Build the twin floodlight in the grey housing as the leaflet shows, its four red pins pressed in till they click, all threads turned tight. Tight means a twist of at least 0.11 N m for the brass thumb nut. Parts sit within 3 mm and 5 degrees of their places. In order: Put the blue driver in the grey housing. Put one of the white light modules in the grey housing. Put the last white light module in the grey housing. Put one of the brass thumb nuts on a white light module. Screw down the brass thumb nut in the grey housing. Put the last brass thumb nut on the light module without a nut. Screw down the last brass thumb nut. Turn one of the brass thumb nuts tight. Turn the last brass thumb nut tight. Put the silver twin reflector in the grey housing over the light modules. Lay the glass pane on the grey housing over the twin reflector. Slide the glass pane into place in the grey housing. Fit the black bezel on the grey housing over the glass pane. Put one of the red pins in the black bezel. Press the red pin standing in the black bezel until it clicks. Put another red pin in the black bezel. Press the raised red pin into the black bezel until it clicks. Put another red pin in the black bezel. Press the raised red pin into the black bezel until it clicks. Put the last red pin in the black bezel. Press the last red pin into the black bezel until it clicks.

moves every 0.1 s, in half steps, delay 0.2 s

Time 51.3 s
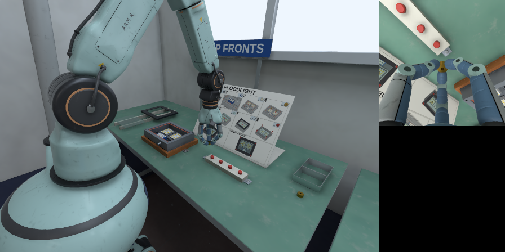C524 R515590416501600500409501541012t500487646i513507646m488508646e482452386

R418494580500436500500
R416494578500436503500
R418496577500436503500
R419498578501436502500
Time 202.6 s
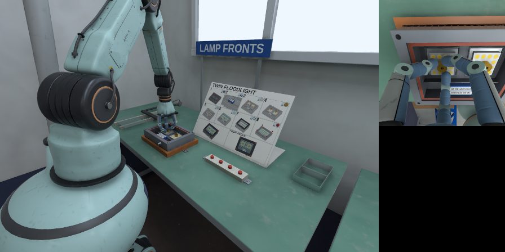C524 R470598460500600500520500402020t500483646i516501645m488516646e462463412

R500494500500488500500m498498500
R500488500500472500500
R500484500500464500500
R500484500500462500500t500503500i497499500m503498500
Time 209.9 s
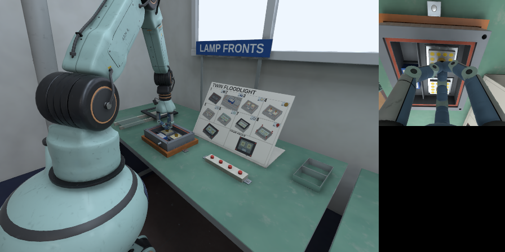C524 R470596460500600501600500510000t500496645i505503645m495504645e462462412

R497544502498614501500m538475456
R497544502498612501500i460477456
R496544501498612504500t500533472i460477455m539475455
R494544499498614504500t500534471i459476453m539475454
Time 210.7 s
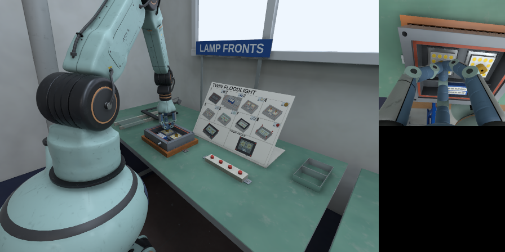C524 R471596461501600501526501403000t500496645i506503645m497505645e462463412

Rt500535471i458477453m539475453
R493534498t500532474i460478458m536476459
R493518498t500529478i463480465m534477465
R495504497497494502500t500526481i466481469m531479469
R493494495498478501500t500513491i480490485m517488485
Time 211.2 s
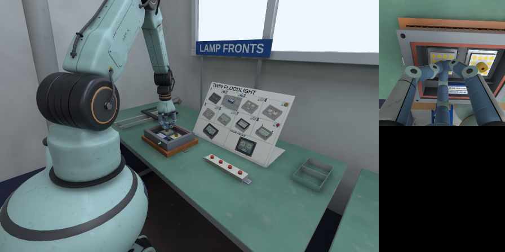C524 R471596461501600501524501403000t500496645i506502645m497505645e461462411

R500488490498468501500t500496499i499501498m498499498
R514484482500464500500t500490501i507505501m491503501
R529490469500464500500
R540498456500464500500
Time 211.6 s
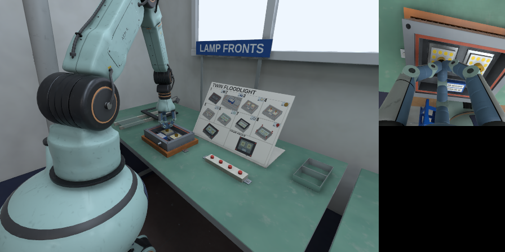C524 R471594459500600500544500410002t500490645i508504645m493505645e462460409

R544502453500464500500
R543506454500462500500
R533508464499462498500
R520508477499464498500
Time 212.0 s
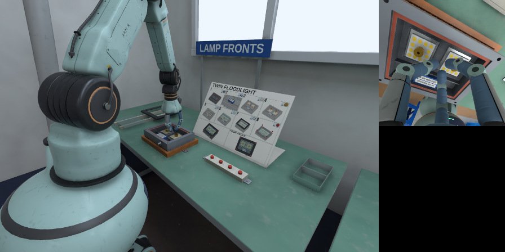C524 R480594449500600501567501426014t500485647i513508647m487507647e467457404

R509506488499450498500t500505500i495497500m504498500
R502504496499424498500
R500502500500406500500t500505500i495497500m505498500
R500500500500398500500t500505500i495497499m505497500
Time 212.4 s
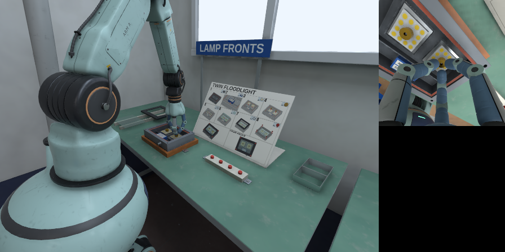C524 R483595446500600500591500459008t500489647i510506647m489506647e468457403

R500500500500420500500t500505500i495497500m505497500
R500502500500462500500t500505500m505497500
R500504500t500505498i494496497m506496497
R500508500t500506497i492495496m507496496
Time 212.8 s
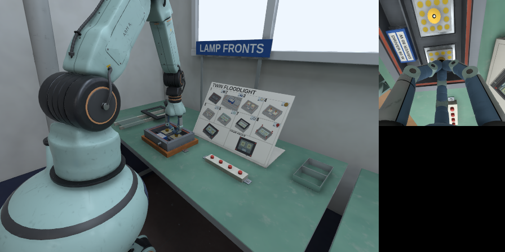C524 R483595446500600500599500513000t500492648i507504648m493504648e468457403

R500514500i493496496
R500522500i493496496m507496496
R499532498t500513493i484491490m516491490
R499542498t500528481i467481470m533481471
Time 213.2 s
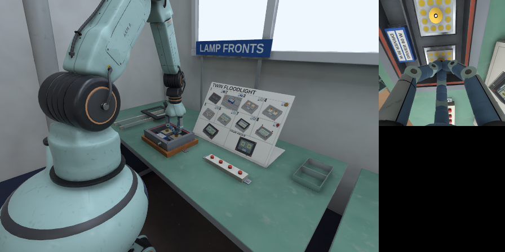C524 R483595446500600501599500513000t500493647i506503647m493503647e469458404

R499546498497526500500t500539466i456475446m543475447
R499546498497570502500t500540464i456474442m544475443
R500546497497600502500t500538466i457474444m543475445
R502544499498612501500t500538466
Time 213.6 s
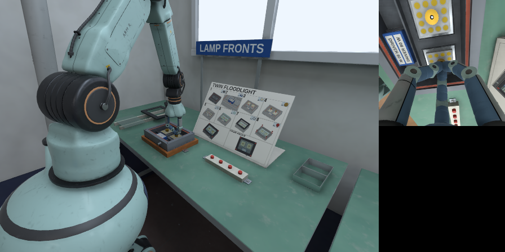C524 R483596446500600501599500490000t500495645i505503646m495503645e469459404

R499544498498612501500
R499544496497612502500i456475445
R499544496498614504500
R498544494498614504500
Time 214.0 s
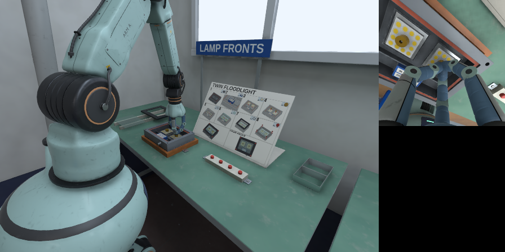C524 R483596446501600501568501427000t500496645i506502645m496504645e469459404

R496544495497590502500
R498544497497544502500
Rt500537467i456476446m541474447
Rt500535471i457477453m539475453
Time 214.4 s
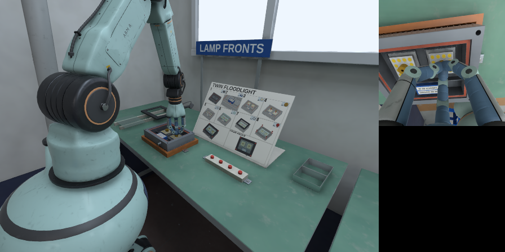C524 R483596446501600501505501400000t500496645i506502645m497504645e469459404

Rt500532475i460478459m536476460
R496536495t500529479i463480465m534478466
R496524495t500526482i466482471m530480471
R498500497t500522485i470484475m527482476
R498468497t500506494i487494490m510492490
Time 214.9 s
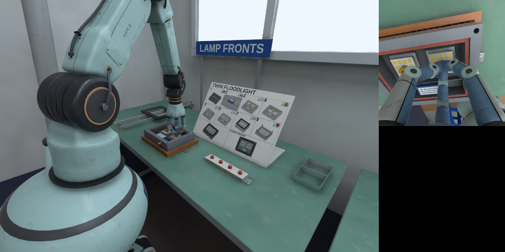C524 R483596446500600501504501400000t500495645i506502645m497504645e469458404

R511438489500506500500t500487500i508506499m490504499
R532430473500512500500t500480501i516511501m482509501
R554440458500518500500
R573456448499522498500i511507502
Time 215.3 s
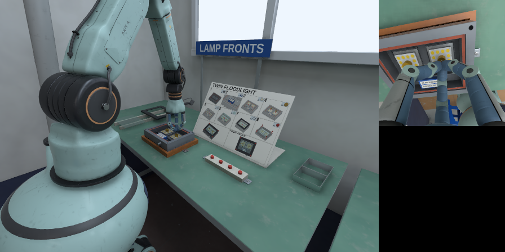C524 R485587444500600501501501400004t500488645i508504644m492505644e467452396

R586468441499526498500
R590476437499528498500
R592482436499528498500
R595486436499528498500
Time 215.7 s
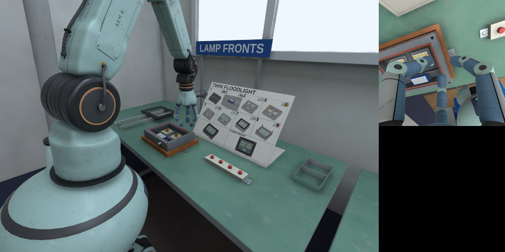C524 R501578432501600501484501401035t500474647i522513647m478513647e471447385

R594492439499528498500
R593494440499528498500
R594498439499526498500
R597500442499524498500
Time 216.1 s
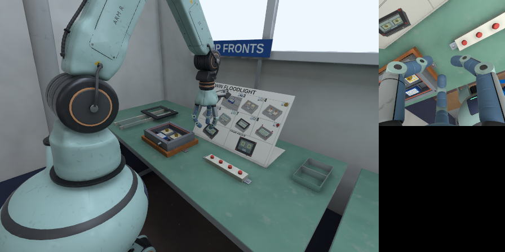C524 R521575419501600501463501407036t500474647i522513647m478513647e478448379

R597502442499524498500
R598504444500522497500
R598506444500520497500
R599510445500520497500
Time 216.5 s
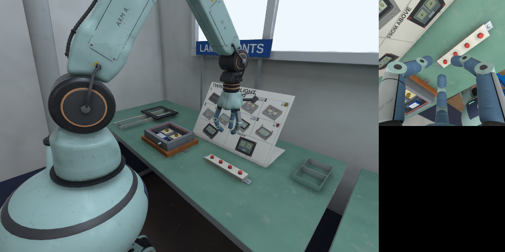C524 R542574406501600500447501415036t500474647i522513647m478513647e488452375

R599512448499518498500
R599514451499516498500
R600518452500516497500
R600522455500514497500
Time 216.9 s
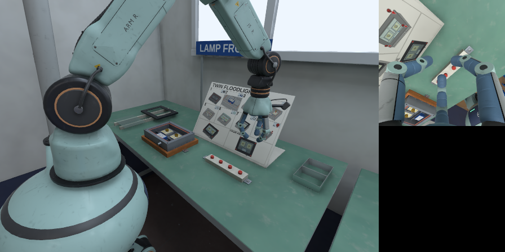C524 R563576394502600501435502424036t500474647i522513647m478513647e500460372

R600526460500512497500
R601530464500510497500
R601536470500508497500
R600542478500508497500
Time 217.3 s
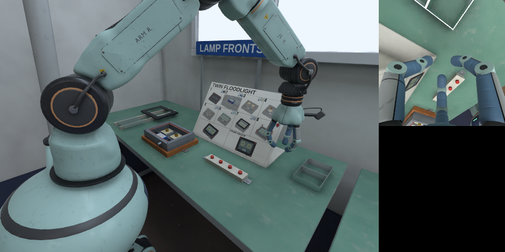C524 R585581384503600501428502431036t500474647i522513647m478513647e514473368

R587548488
R567548501
R546544507
R523534507
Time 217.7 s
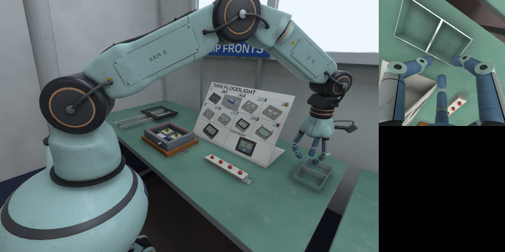C524 R605590380503600501425503434036t500474647i522513647m478513647e526494367

R509520505
R502508503
hold
hold
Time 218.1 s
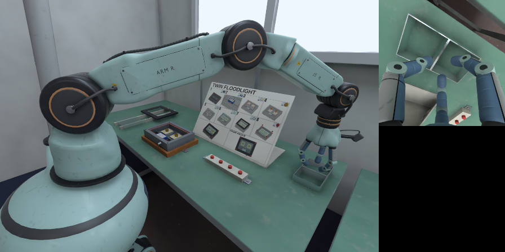C524 R610596381504600501425503434036t500474647i522513647m478513647e528501367

R503512500500500497500
R507526499
R507534499500502497500
R504534499
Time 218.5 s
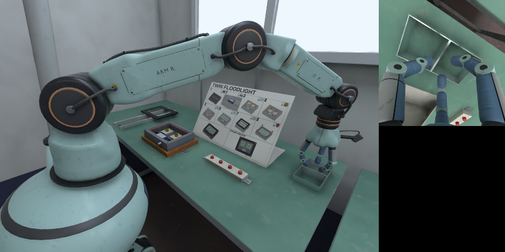C524 R610597381505600501425504434036t500474647i522513647m478513647e528502367

R502528499
R500520500
R500510500
hold
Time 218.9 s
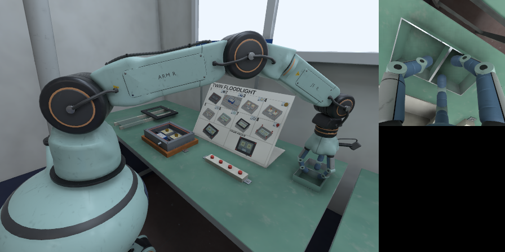C524 R611605381506600501424505435036t500474647i522513647m478513647e529507367

hold
Rt500506500i495497500m505497500
hold
Rt500506500i495497500m505497500
Rt500506500i495497500m505497500
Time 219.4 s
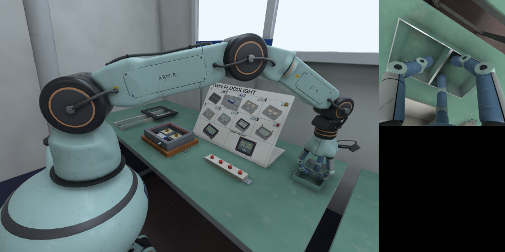C524 R611606381506600501424505435031t500477647i520512647m480512647e529507367

Rt500506500i495497500m505497500
Rt500506500i495497500m505497500
Rt500506499i494497499m505497499
Rt500506499i494497499m505497499
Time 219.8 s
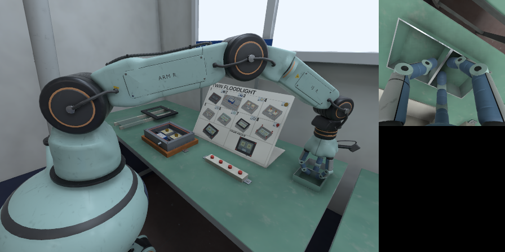C524 R611606381506600501424505435017t500484647i514509647m486508647e529507367

Rt500501500i495497500m505497500
Ri495496500m505497500
Ri495496499m505496499
Rt500501499i495496499m506496499
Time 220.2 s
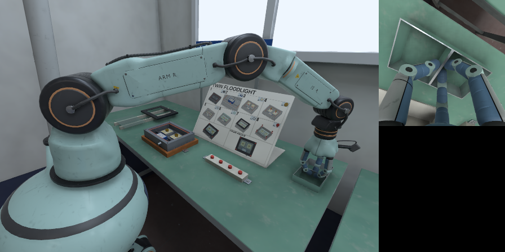C524 R611606381506600501425505435009t500487647i510507647m489507647e529507367

Rt500507497i494496496m506496496
Rt500511495i490493493m510493493
Rt500514493i486491490m513492490
hold
hold
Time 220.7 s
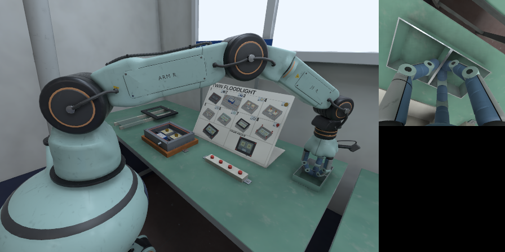C524 R611606381506600501424505435003t500487647i506505647m494505646e529507367

hold
R500494500
R500486500
R499474498
R492466493
R472458481500498500500
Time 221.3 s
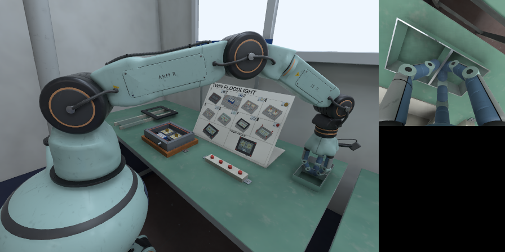C524 R611604381506600501424505435002t500487647i506505647m494505646e529506367

R447458468
R424460461501496502500
R408466460501494502500
R401472468500492503500
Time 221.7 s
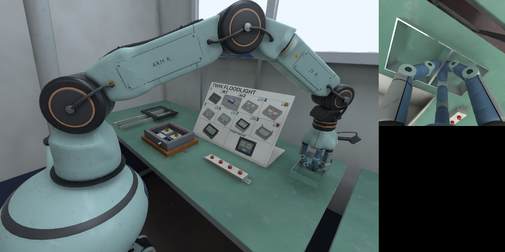C524 R600594375506600502426505433002t500487647i506505647m494505646e523487364

R394476478500490503500
R393482490500488503500
R393484500500486503500
R393486510500484503500
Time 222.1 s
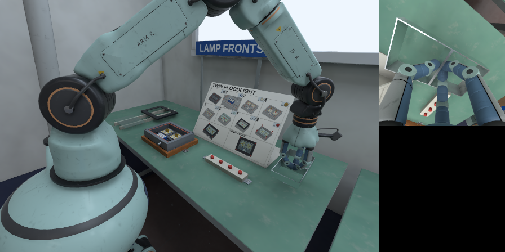C524 R578589370505600502431506428002t500487647i506505647m494505646e511467362

R394488520500480503500
R395490528500478503500
R399492536500476503500
R399492543500472503500
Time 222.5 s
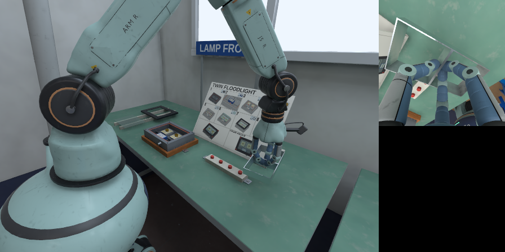C524 R555586374504600503442505419002t500487647i506505647m494505646e498456364

R404494549500470503500
R406494555500466503500
R408496561498464501500
R414496565500462500500
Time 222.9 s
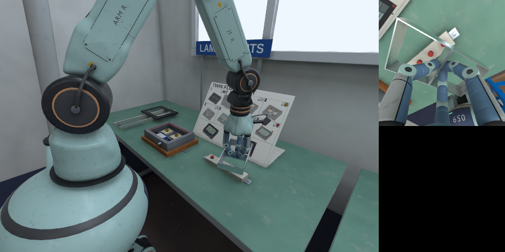C524 R536585383503600503458504409002t500487647i506505647m494505646e490450367

R415498569501460502500
R418498574501458502500
R421498577501456502500
R426500581501456502500
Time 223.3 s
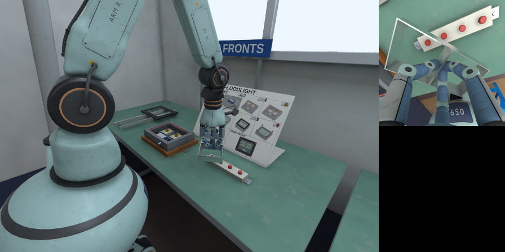C524 R515584399502600503491504400002t500487647i506505647m494505646e478446374

R427502582501456502500
R431502584503456500500
R434502587503458500500
R435504592503458500500
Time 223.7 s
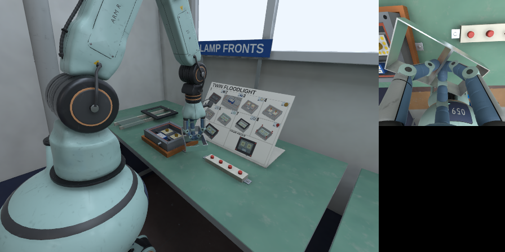C524 R501584415501600504520503402002t500487647i506505647m494505646e473446380

R436504593501460502500
R441506590501462502500
R447508587503466500500
R456510577503472500500
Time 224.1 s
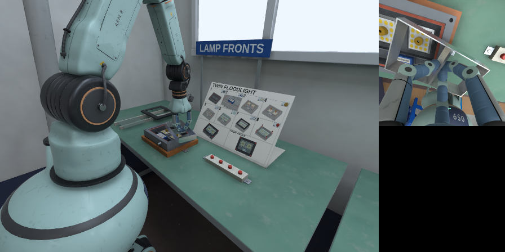C524 R487585434500600504549504413002t500487647i506505647m494505646e468448389

R466510564503478500500
R478510543501486502500
R487510525501492502500
R494506512
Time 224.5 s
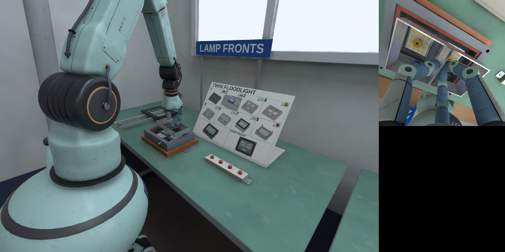C524 R478587450499600505565504425002t500487647i506505647m494505646e465453399

R498502504
hold
hold
R498504501496498495500
R497510502493498491500
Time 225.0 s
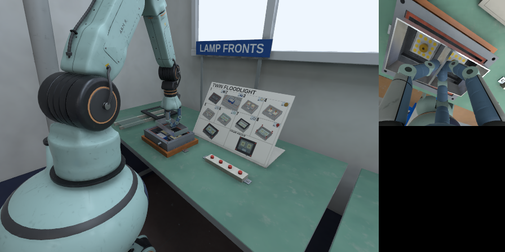C524 R477588452499600506566505425002t500487647i506505647m494505646e465454401

R497514502494500492500
R498512504496500495500
R500506500
R500502500
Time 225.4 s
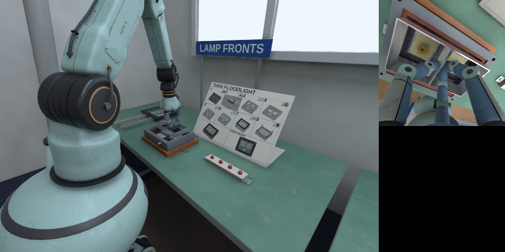C524 R477591452504600502567499426002t500487647i506505647m494505646e463456404

hold
hold
R500502500498500501500
hold
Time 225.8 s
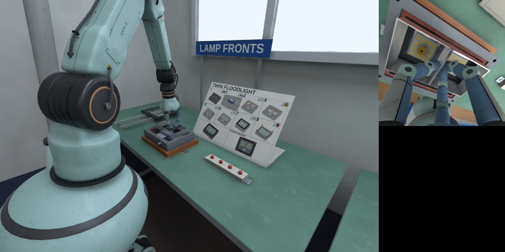C524 R477591452504600501567498426002t500487647i506505647m494505646e463456404

R499506498
R499512498500502500500
R500514500
R501512502
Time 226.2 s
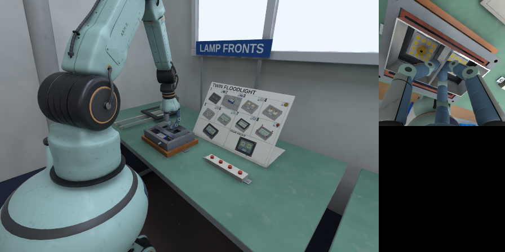C524 R477593452504600500567498426002t500487647i506505647m494505646e464457405

R502510503
R504508502
R503510500
R500510500
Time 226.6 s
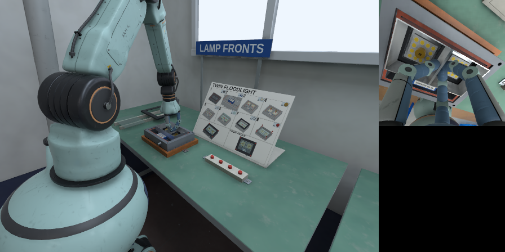C524 R477595452504600500567498425002t500487647i506505647m494505646e464459407

R500512500
R500512500
R500510500
R499508498
